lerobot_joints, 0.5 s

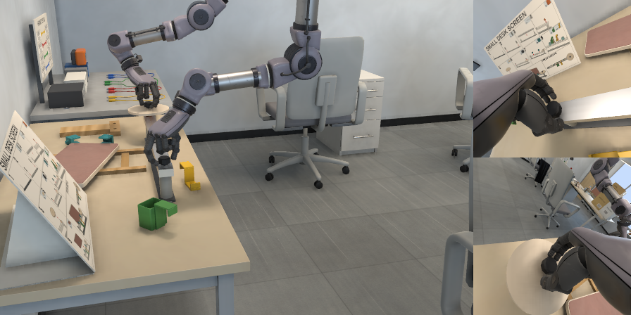R joints 40 4 39 27 -107 -138, 486 -261 897, 0 0 -100, -72 69 0, 42, tips 15 18 124, 23 75 125, 5 75 126, -11 40 66, -27 38 59. L joints -6 -6 90 -24 -52 34, 443 274 870, 0 -2 -100, -90 -44 1, 42, tips 15 -18 124, 23 -75 125, 5 -76 125, -11 -40 66, -27 -38 59. Torso joints 628. Base. Camera 452 1587 1336, -15 -93 -34, -99 16 -1
{"right_j1.pos": 39.7, "right_j2.pos": 4.1, "right_j3.pos": 39.1, "right_j4.pos": 27.5, "right_j5.pos": -107.2, "right_j6.pos": -138.1, "right_grip.pos": 44, "right_thumb_x.pos": 14.7, "right_thumb_y.pos": 17.8, "right_thumb_z.pos": 124.0, "right_index_x.pos": 23.0, "right_index_y.pos": 75.3, "right_index_z.pos": 125.2, "right_middle_x.pos": 5.0, "right_middle_y.pos": 75.2, "right_middle_z.pos": 125.5, "right_ring_x.pos": -11.3, "right_ring_y.pos": 40.1, "right_ring_z.pos": 66.1, "right_little_x.pos": -27.1, "right_little_y.pos": 37.9, "right_little_z.pos": 59.1, "left_j1.pos": -5.7, "left_j2.pos": -5.6, "left_j3.pos": 90.0, "left_j4.pos": -24.0, "left_j5.pos": -51.9, "left_j6.pos": 33.8, "left_grip.pos": 44, "left_thumb_x.pos": 15.3, "left_thumb_y.pos": -18.2, "left_thumb_z.pos": 124.0, "left_index_x.pos": 23.0, "left_index_y.pos": -75.1, "left_index_z.pos": 125.5, "left_middle_x.pos": 5.0, "left_middle_y.pos": -75.8, "left_middle_z.pos": 125.2, "left_ring_x.pos": -11.3, "left_ring_y.pos": -39.8, "left_ring_z.pos": 65.7, "left_little_x.pos": -27.1, "left_little_y.pos": -37.7, "left_little_z.pos": 59.3, "t1.pos": 628.1, "forward.pos": 0.0, "left.pos": 0.0, "turn_left.pos": 0.0}

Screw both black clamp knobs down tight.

{"right_j1.pos": 45.3, "right_j2.pos": 0.4, "right_j3.pos": 27.4, "right_j4.pos": 14.8, "right_j5.pos": -106.6, "right_j6.pos": -154.8, "right_grip.pos": 44, "right_thumb_x.pos": 14.6, "right_thumb_y.pos": 17.5, "right_thumb_z.pos": 124.1, "right_index_x.pos": 23.0, "right_index_y.pos": 75.4, "right_index_z.pos": 125.2, "right_middle_x.pos": 5.0, "right_middle_y.pos": 75.2, "right_middle_z.pos": 125.6, "right_ring_x.pos": -11.5, "right_ring_y.pos": 40.1, "right_ring_z.pos": 65.4, "right_little_x.pos": -27.5, "right_little_y.pos": 38.2, "right_little_z.pos": 58.5, "left_j1.pos": -2.8, "left_j2.pos": -9.3, "left_j3.pos": 83.8, "left_j4.pos": -40.6, "left_j5.pos": -57.7, "left_j6.pos": 59.4, "left_grip.pos": 44, "left_thumb_x.pos": 15.2, "left_thumb_y.pos": -18.3, "left_thumb_z.pos": 124.0, "left_index_x.pos": 22.8, "left_index_y.pos": -75.1, "left_index_z.pos": 125.5, "left_middle_x.pos": 5.0, "left_middle_y.pos": -76.0, "left_middle_z.pos": 125.3, "left_ring_x.pos": -11.4, "left_ring_y.pos": -39.8, "left_ring_z.pos": 65.3, "left_little_x.pos": -27.1, "left_little_y.pos": -37.6, "left_little_z.pos": 59.1, "t1.pos": 628.1, "forward.pos": 0.0, "left.pos": 0.0, "turn_left.pos": 0.0}
